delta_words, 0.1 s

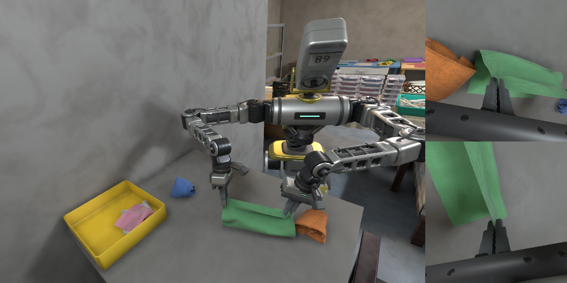R -3 548 578, -1 97 -25, -30 -24 -92, 2. L 208 548 513, -30 95 9, -93 -32 19, 2. Base. Camera 637, -4 45 89, 100 8 0

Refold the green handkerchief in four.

R right 2 down 4 away 10 tipnear 3 tipleft 1 open 2 L right 3 down 3 away 11 tipnear 2 cw 1 open 2 B500500500
